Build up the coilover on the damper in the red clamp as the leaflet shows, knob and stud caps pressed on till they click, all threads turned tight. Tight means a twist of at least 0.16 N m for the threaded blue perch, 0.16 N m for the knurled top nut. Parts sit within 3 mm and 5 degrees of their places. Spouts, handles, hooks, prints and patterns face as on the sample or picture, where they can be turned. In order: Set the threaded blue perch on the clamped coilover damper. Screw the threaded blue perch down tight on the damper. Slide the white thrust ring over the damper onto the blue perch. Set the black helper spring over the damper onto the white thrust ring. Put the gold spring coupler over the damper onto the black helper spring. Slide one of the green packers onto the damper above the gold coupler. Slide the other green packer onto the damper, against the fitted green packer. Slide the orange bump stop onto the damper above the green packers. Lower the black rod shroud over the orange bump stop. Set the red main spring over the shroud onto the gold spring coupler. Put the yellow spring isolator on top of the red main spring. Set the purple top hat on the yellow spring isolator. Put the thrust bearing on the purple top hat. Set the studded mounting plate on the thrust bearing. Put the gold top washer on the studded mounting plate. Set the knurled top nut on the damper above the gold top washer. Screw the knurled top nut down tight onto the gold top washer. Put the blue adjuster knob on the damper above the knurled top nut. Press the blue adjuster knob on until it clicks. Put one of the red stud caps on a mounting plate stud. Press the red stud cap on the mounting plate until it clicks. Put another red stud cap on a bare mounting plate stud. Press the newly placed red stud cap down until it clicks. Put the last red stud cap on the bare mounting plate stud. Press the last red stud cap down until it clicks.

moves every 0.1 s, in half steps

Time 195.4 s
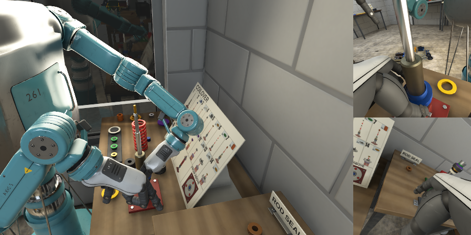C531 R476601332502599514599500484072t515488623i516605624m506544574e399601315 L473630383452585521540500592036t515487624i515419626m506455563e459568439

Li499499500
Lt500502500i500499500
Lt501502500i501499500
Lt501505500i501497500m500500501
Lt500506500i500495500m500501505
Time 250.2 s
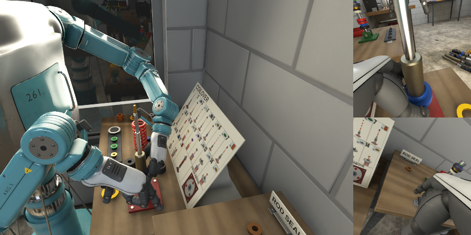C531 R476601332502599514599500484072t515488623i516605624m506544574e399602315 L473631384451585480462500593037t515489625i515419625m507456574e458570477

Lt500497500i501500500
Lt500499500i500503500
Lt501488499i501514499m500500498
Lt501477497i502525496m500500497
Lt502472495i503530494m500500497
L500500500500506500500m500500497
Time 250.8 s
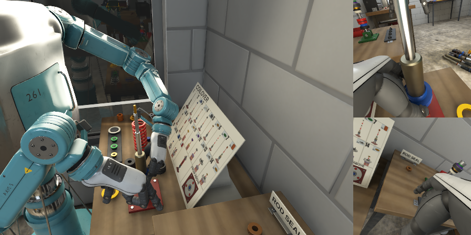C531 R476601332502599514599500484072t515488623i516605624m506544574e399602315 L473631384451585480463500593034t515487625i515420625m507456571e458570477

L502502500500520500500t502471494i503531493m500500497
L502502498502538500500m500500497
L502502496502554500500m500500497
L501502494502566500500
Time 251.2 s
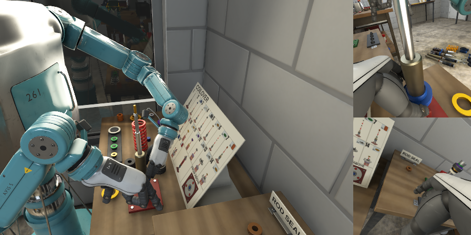C531 R476601332502599514599500484072t515488623i516605624m506544574e399602315 L473631383447585496493500600034t516487625i514420625m507456567e460570468

L501502494500570500500m500500497
L499502494500566500500t500482497i502519497m500500499
L500502496502554498500t500497500i501503500m500500501
L500500498502538498500t500501500i500499500
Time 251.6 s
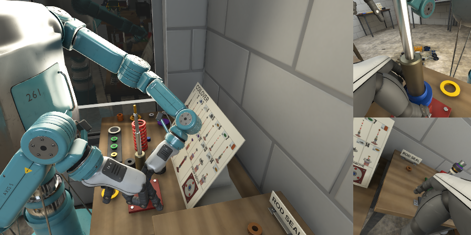C531 R476601332502599514599500484072t515488623i516605624m506544574e399602315 L473631383450585517532501595035t516487625i514420625m507456566e461568444

L500500500502520500500t500501500i500499500
L500502500502500500500t500502500i500499500
L500502502500480500500t500503500i500499500
L502500504500462500500t499506500i500494500m500500502e510510585
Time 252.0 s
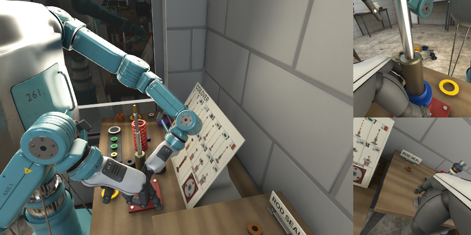C531 R476601332502599514599500484072t515488623i516605624m506544574e399602315 L473631383450585516531500595039t516490625i514417625m507456567e461567443

L503500506500444500500i501494500m500500505
L501500508500434500500t500503500i501497500m500500505
L499500508500430500500m500500504
L499498506498434500500m500500503
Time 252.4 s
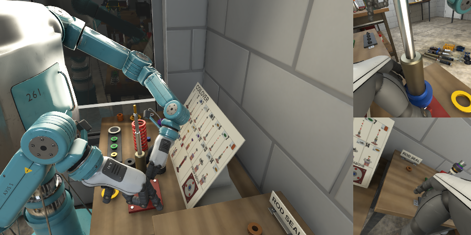C531 R476601333502599514599500485072t515488623i516605624m506544574e399602315 L473631384448585493485499599045t516495625i515412625m507456573e461570466

L496498504498446500500t499499500e486496576
L498498502498462500500t499496500i500504500
L500498502498480500500i500505500
Li500505500
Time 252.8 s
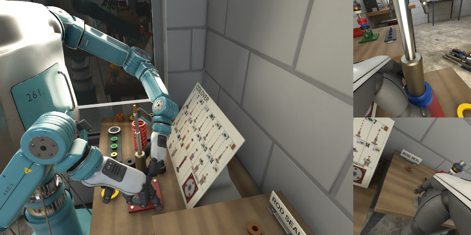C531 R476601332502599514599500484072t515488623i516605624m506544574e399602315 L473631384451585480463500593041t515492625i515416625m507456574e458569478

Lt500497500i500505500
Lt500497500i500501500
Lt500497500i500499500
Lt500499500i500503500
Lt501488499i501515499m500500498
Lt502477497i503526496m500500497
Lt502472495i503530494m500500497
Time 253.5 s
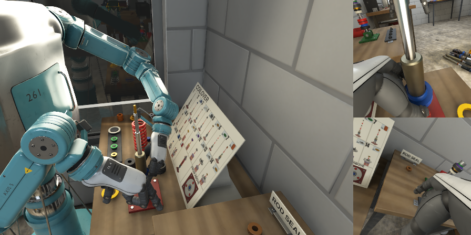C531 R476601332502599514599500484072t515488623i516605624m506544574e399602315 L473631384451585480462501593035t515488625i515419625m507456572e458569478

L498500500500506500500m500500497
L498500498500520500500t502471494i503531493m500500497
L500502496502538500500m500500497
L501502494502556500500m500500497
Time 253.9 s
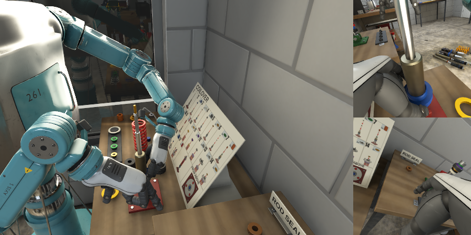C531 R476601332502599514599500484072t515488623i516605624m506544574e399602315 L473631384448585490481500598034t515487624i514419625m507456568e459570473

L499502492502568500500
L499502492500570500500m500500497
L497502494500566500500t501482497i502519497m500500499
L498502496502554500500t500497500i500503500m500500501
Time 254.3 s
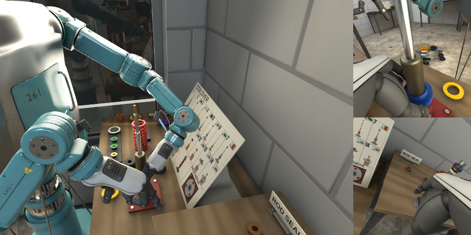C531 R476601332502599514599500484072t515488623i516605624m506544574e399602315 L473631383449585514528501596035t515488624i514419625m507456566e462569450

L498502498502538500500t500501500i500499500
L498500500502520500500t500501500i500499500
L500500502500500500500t500501500i500499500
L502502502500480500500t500502500i500498500e507504547
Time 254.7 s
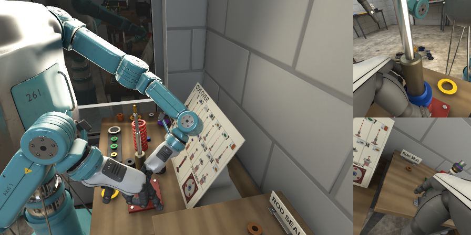C531 R476601332502599514599500484072t515488623i516605624m506544574e399602315 L473631383451585519537500593039t515490624i514416625m507456567e461567439

L502502504500462500500t500506500i501495500m500500502
L501500506502446500500i501495500m500500505
L501500508500434500500t501503500i501498500m500500505
L501500508498428498500m500500504
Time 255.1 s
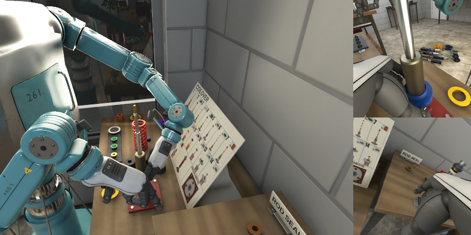C531 R476601332502599514599500485072t515488623i516605624m506544574e399602315 L473631384447585499497499600045t515494625i515412625m507456572e462570460

L499498508498432500500t500499500m500500503e483500603
L496496504498446502500
L498498502498462500500t500496500i500505500
L498500500t500496500
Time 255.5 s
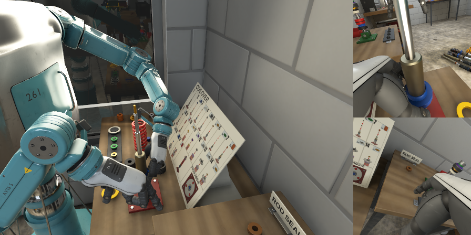C531 R476601332502599514599500484072t515488623i516605624m506544574e399601315 L473631384451585480463500593042t515492625i515415625m507456574e459569477

Lt500496500i500505500
L500500500500500500500t500497500i500505500
Lt500497500i500505500
L500500500t500497500i500499500
Lt500498500i500503500
Lt501487499i501515499m500500498
Lt502477496i503526495m500500497
Lt502472494i503529493m500500497
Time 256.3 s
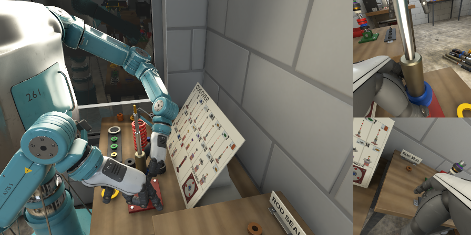C531 R476601332502599514599500484072t515488623i516605624m506544574e399601315 L473631384451585480463500593034t515487624i515420625m507456572e459569477

L500500500500506500500m500500497
L500500498500520500500t502470494i503530493m500500497
L502502498502538500500m500500497
L502502496502554500500m500500497
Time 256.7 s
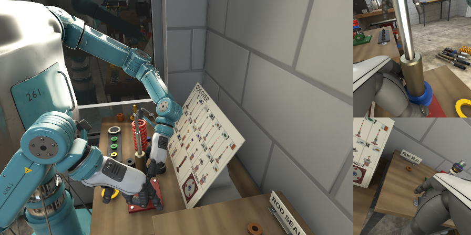C531 R476601332502599514599500484072t515488623i516605624m506544574e399601315 L473631384449585487476500597034t516487624i515420625m507456569e459570472

L501502494500566500500
L501502494500570500500m500500497
L499500494500566500500
L500500496502554500500m500500497
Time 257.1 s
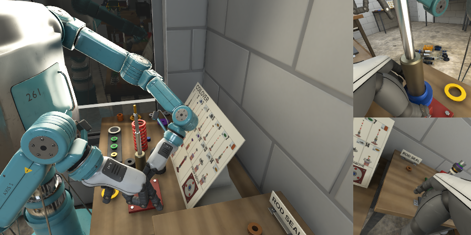C531 R476601332502599514599500484072t515488623i516605624m506544574e399601315 L473631383448585512523501597034t516487624i515420625m507456565e462568450

L498500498502538500500
L500500500500520500500
Lm500499499
hold
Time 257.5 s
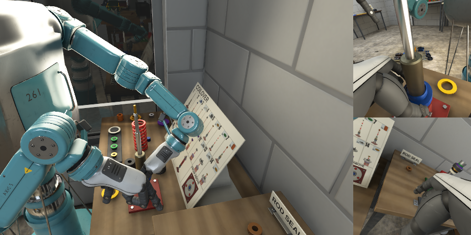C531 R476601332502599514599500484072t515488623i516605624m506544574e399601315 L473631383451585521540501591034t515487624i515420625m507456563e460566438

hold
Lt501482497i502519497
Lt500497500i500503500
Lt500501500i500499500
Lt500502500i500499500
Lt500502500i500499500
Lt500503500i500499500
Lt500506500i500494500m500501504
Lt500505500i500494500m500501506
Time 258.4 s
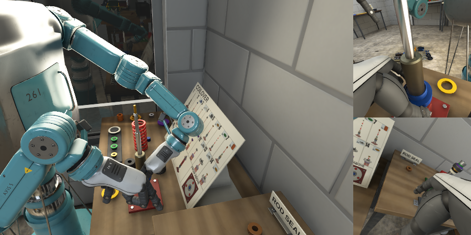C531 R476601332502599514599500484072t515488623i516605624m506544574e399601315 L473631383451585521540500592041t515491624i515415625m507456564e460566438

Lt500503500i500496500m500500506
Li500501500m500500506
L500500500500494500500i500501500m500500505
L500502502500480500500i500501500
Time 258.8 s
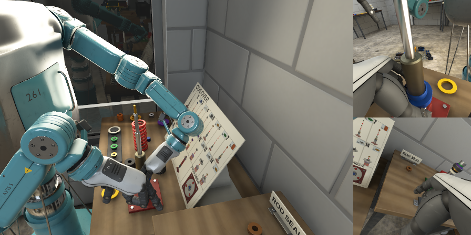C531 R476601332502599514599500484072t515488623i516605624m506544574e399601315 L473631383451585520539500592045t515494624i515412625m507456572e461566439

L500502504500462500500t500499500m499500502e512512585
L501502506500446500500
L501500508500434500500m500500501
L501500506500428500500
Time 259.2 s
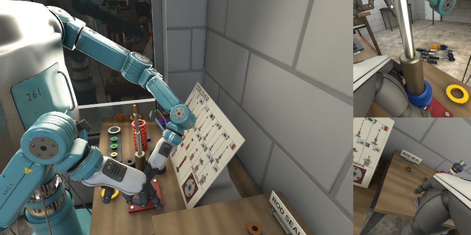C531 R476601332502599514599500485072t515488623i516605624m506544574e399601315 L473631383447585502504499600045t515494624i515412625m506456574e461569460

L499498506500434500500
L496498504498446500500e488494576
L498498502498462500500t500496500i500504500
L498498500498482500500i500505500
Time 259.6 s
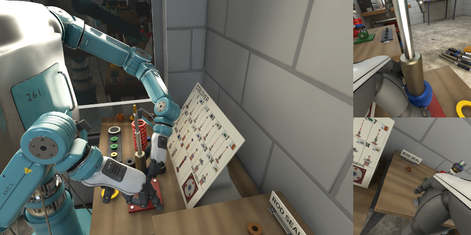C531 R476601332502599514599500484072t515488623i516605624m506544574e399602315 L473631384451585482465500594043t515493624i515413625m506456574e459569476

Lt500496500
L500500500t500496500i500505500
L502500500500500500500i500505500
L500500500t500498500i500503500
Lt500487499i501513499m500500498
Lt501476496i502523496m500500497
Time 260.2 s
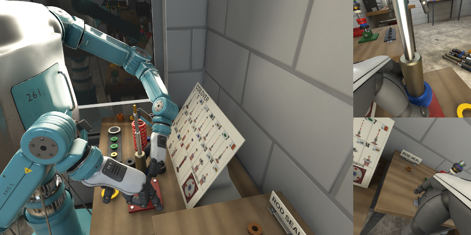C531 R476601332502599514599500484072t515488623i516605624m506544574e399602315 L472631384451585480463500593036t515489624i515419626m506456573e459569477

L502502500500506500500t502471495i503528494m500500497
L502502498500520500500m500500497
L502502498500536500500t502470494i503530493m500500497
L502502496502554500500m500500497
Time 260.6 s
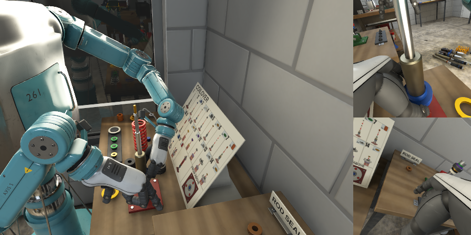C531 R476601332502599514599500484072t515488623i516605624m506544574e399602315 L473631384448585490481500598035t516487624i516420625m506456569e460570472

L501502494502566500500m500500497
L501502492500572500500
L499500494500566500500t500482497i501518497
L500500496500554500500t500497500i500503500m500500501
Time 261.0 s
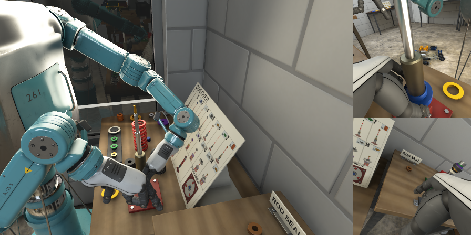C531 R476601332502599514599500484072t515488623i516605624m506544574e399602315 L473631383449585515528500596035t517488624i516419625m506456567e462568449

L500500498500538500500t500501500i500499500
L500500498502520498500t500501500i501499500
L500500500502500498500t500502500i501499500m500500501
L500500502500480500500i500498500
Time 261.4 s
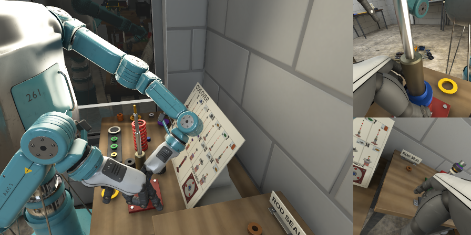C531 R476601332502599514599500484072t515488623i516605624m506544574e399602315 L473631383451585520537500593039t517490625i516417625m506456568e461566439

L503502506500462500500t499505500i499495500m500500502e509510583
L503502508500444500500t499504500m500500504
L501500508500434500500m500500504
L499498506500430500500t499501500m500500503
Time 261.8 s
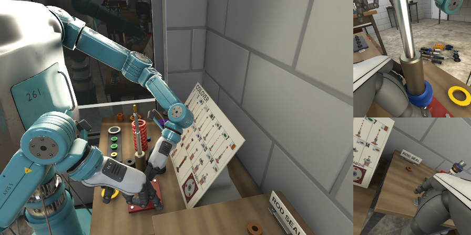C531 R476601332502599514599500485072t515488623i516605624m506544574e399601315 L473632383447585503504499600045t516494625i515412625m506456572e461569460

L499498506498434500500t499500500m500500502e485500600
L496498504498446500500
L496498502498462502500t500496500i500505500m500500501
L498498500498480502500
